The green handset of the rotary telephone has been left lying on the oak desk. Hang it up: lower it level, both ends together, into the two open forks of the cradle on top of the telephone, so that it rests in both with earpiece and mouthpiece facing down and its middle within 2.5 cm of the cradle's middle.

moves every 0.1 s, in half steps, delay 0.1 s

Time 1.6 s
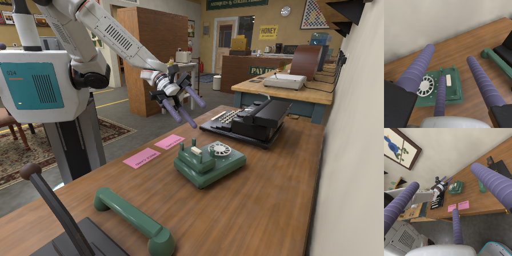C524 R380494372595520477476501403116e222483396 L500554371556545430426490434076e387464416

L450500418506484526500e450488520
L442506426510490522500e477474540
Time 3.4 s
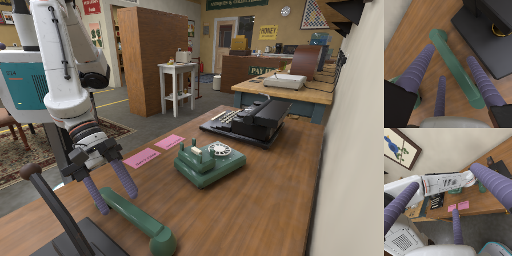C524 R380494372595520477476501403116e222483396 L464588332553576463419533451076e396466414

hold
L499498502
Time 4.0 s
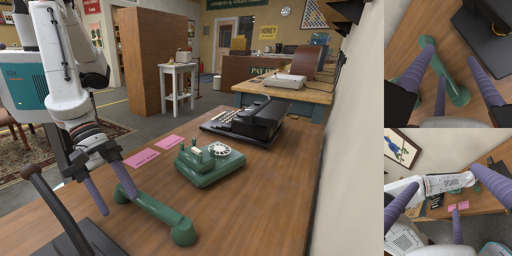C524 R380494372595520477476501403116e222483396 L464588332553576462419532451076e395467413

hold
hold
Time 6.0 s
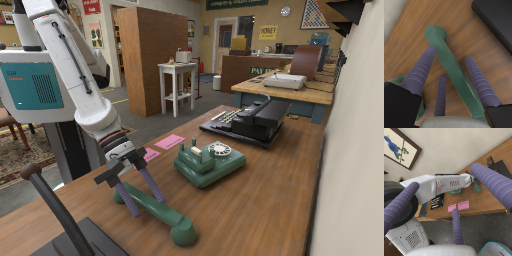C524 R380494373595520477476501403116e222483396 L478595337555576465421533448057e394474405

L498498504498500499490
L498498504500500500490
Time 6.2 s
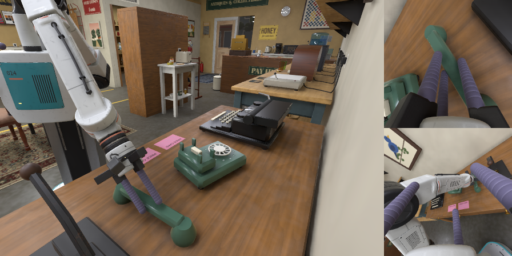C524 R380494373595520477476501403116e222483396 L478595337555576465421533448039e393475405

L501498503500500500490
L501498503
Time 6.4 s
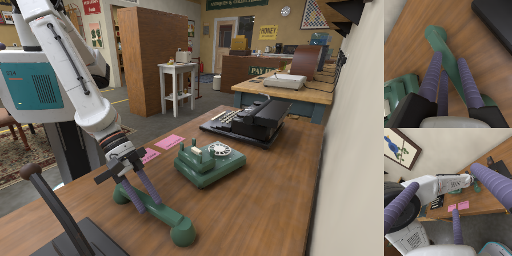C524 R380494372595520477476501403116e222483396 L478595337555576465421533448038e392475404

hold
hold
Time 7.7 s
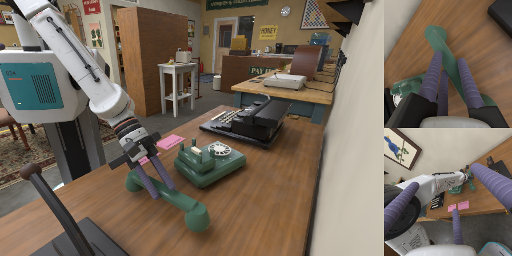C524 R380494372595520477476501403116e222483396 L488586341554575463420533450038e389474405

L540422554500516500500
L527422561500518500500e526448567
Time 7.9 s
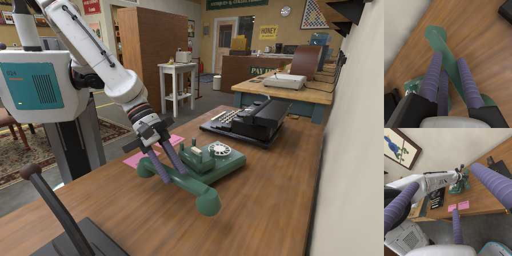C524 R380494373595520477476501403116e222483396 L495576348552576460417533455038e397465416

L512428570500520500500e517450574
L506444578501522498500e527452587
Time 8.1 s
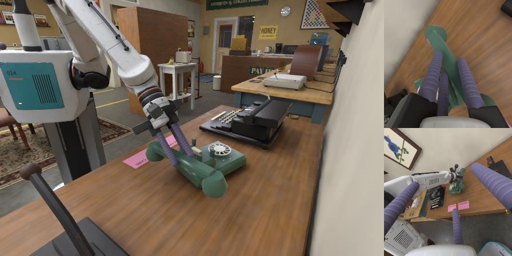C524 R380494373595520477476501403116e222483396 L498568354549576456414533461038e399459425

L511470589501522498500e548458598
L520496586500518500500e559474581
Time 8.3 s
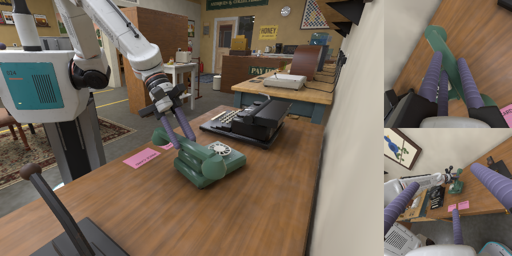C524 R380494372595520477476501403116e222483396 L498563361546575453412534467038e401456431

L533520566499510502500e553498533
L537530541e539514490
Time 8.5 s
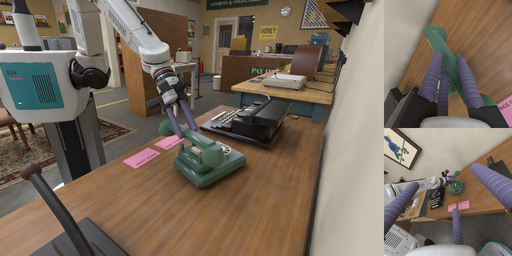C524 R380494373595520477476501403116e222483396 L501563371542575450409534474038e408452441

L524528521e523516477
L509516510e510510482
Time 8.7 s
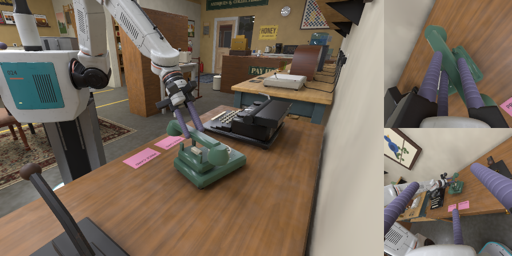C524 R381494373595520477476501403116e222483396 L506568376541576449409533475038e414454440

L501502507
hold
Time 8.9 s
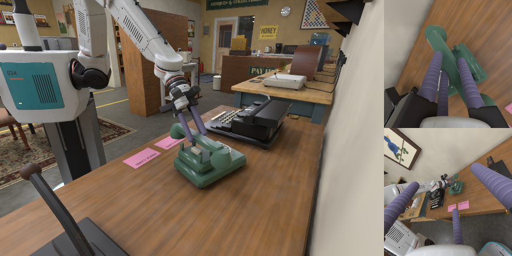C524 R380494372595520477476501403116e222483396 L507570376541576449409533475038e414454439

hold
hold
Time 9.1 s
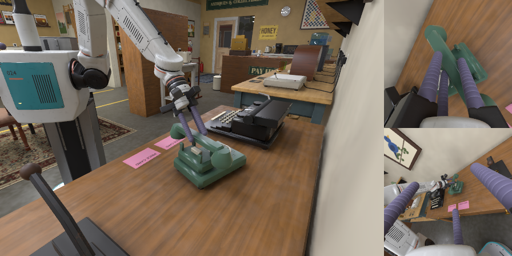C524 R380494373595520477476501403116e222483396 L507569377541576449409533475038e414454439

hold
hold
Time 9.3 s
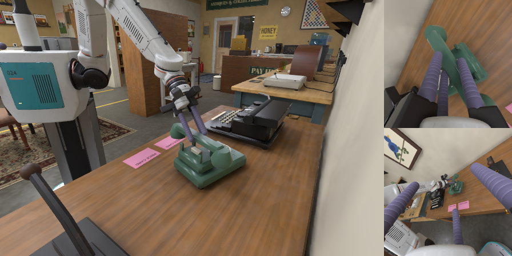C524 R380494373595520477476501403116e222483396 L507569377541576449409533475038e414454439

L496494500
hold
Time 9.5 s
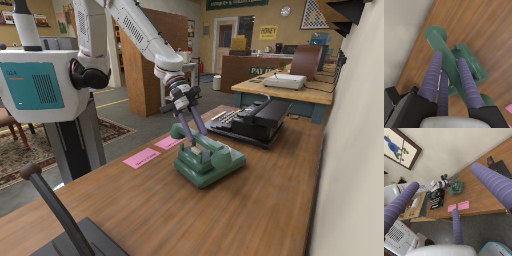C524 R380494372595520477476501403116e222483396 L507569377541576449409533475038e414454439

hold
hold
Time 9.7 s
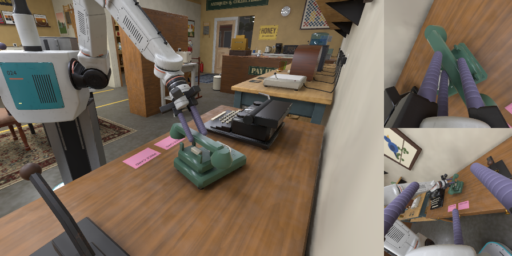C524 R380494373595520477476501403116e222483396 L507569377541576449409533475038e414454439

L497506501497500501500e506506492
L497516501497500503500e512510486
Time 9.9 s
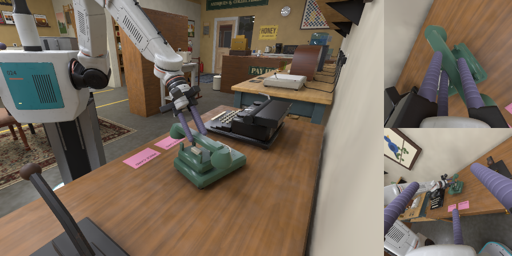C524 R380494373595520477476501403116e222483396 L507569377541576449409533475038e414454439

L498524504e513514475
L498528504499500502500e513516475
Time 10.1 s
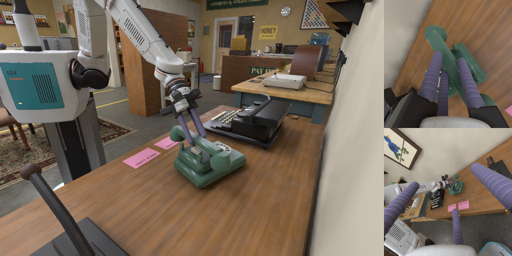C524 R380494373595520477476501403116e222483396 L507572377540575448409531475038e415455438

L497524501e516514483
L497518501e514510488
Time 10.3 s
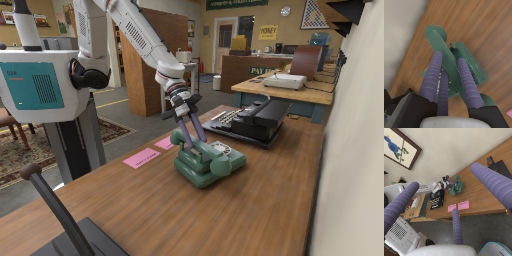C524 R380494372595520477476501403116e222483396 L507576377540576448408531475038e417457435

L497512503e508508490
L497508503
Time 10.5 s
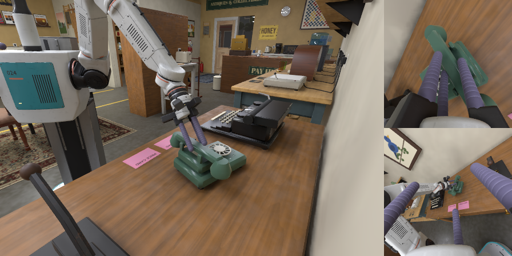C524 R380494373595520477476501403116e222482396 L507578377540576448408531475038e418458434

hold
hold
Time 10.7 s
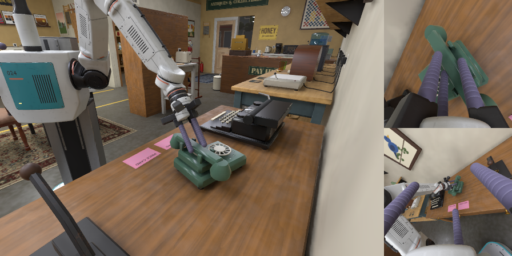C524 R380494373595520477476501403116e222483396 L507579377540576448408531474038e419458434

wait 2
L497498503500500500513
hold
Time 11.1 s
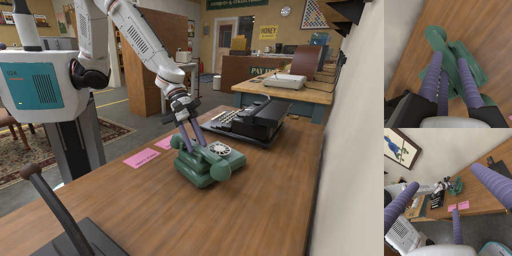C524 R380494373595520477476501403116e222483396 L507579377540576448408531475041e418458434

hold
L499498502
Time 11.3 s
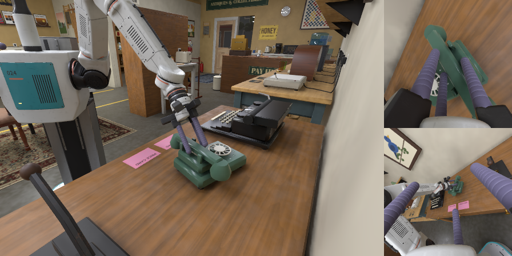C524 R380494373595520477476501403116e222483396 L507579377540576448408531475051e418458434

L498490504
L496476505
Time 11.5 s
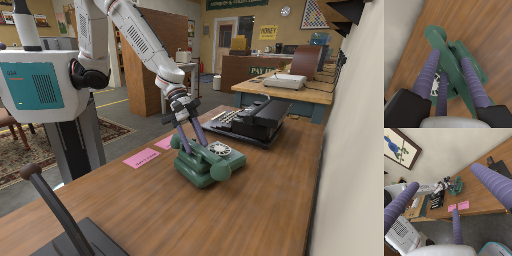C524 R380494373595520477476501403116e222483396 L507579377540576448408531475051e419458434

L488454512498500499540e471482518
L482430523498500499540e438478504
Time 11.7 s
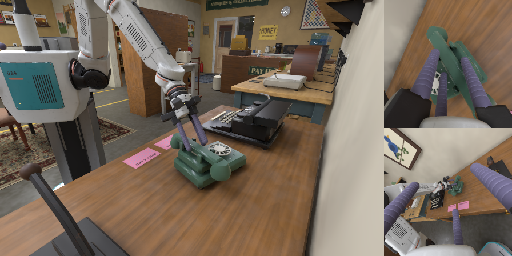C524 R380494372595520477476501403116e222483396 L506576377540576448408531474051e418457435

L474416530500500500540e411484489
L470416535502500501540e398494475
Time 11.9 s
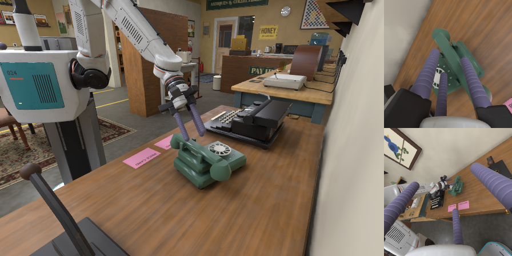C524 R380494373595520477476501403116e222483396 L504565381540575448408531474071e405454436

L474432532502500501540e413502475
L480454522500500500524e448500489
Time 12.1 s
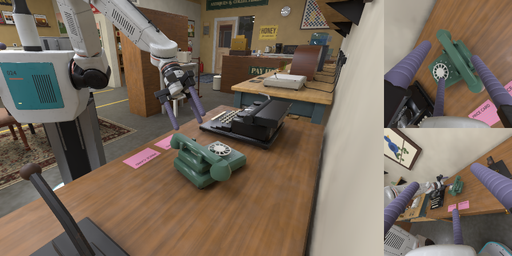C524 R380494372595520477476501403116e222483396 L500557385540575448409531474092e395454434

L490474513e476498501
hold
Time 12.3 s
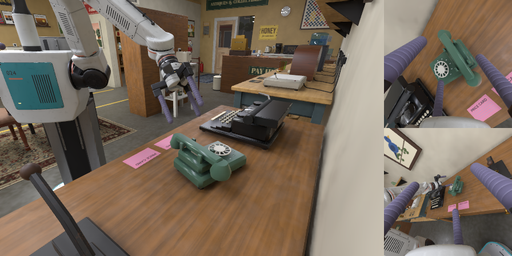C524 R380494372595520477476501403116e222483396 L499554386540575448409531474116e393453434

L498498504
hold
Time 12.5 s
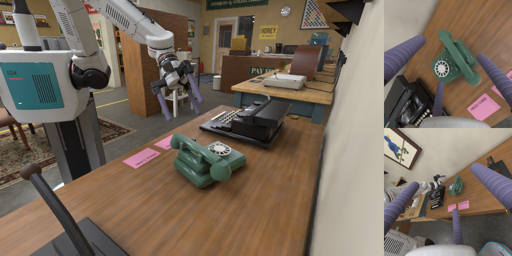C524 R380494373595520477476501403116e222483396 L499553386540575448409531474116e392453435

L499498502
hold
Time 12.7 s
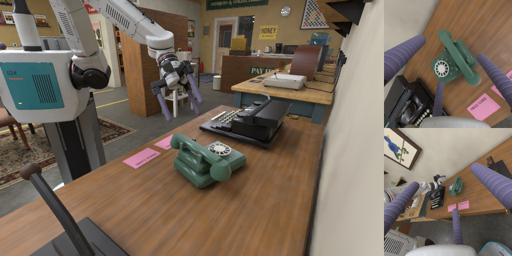C524 R380494372595520477476501403116e222483396 L499554386540575448409531474116e392453435

hold
hold
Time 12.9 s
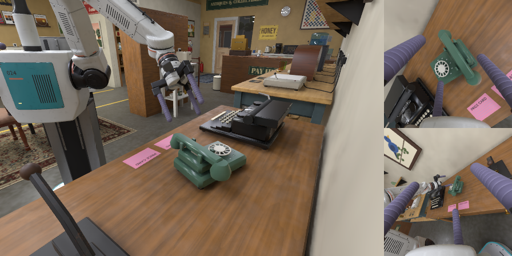C524 R380494373595520477476501403116e222483396 L499554386540575448409531474116e392453435

hold
hold
